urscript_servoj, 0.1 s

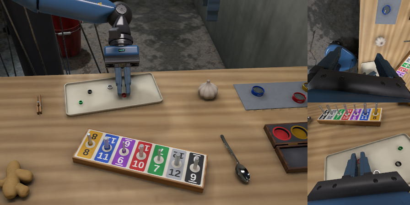R joints -38 -3 79 -55 -81 -79, 444 -162 24, 51 -63 -59, -78 -63 0, 12. L joints -15 23 93 0 -111 -136, 558 90 197, 8 -2 -100, 48 -87 6, 94. Torso joints 769. Camera 805 -637 546, -35 63 -69, 85 52 4
servoj([-0.6592, -0.0503, 1.3720, -0.9608, -1.4111, -1.3785]) # right
rq_move(223) # right
servoj([-0.2555, 0.3958, 1.6309, 0.0013, -1.9428, -2.3804]) # left
rq_move(0) # left
set_torso([0.769])

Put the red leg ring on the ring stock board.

servoj([-0.6446, -0.0594, 1.4105, -0.9591, -1.4164, -1.4112]) # right
rq_move(255) # right
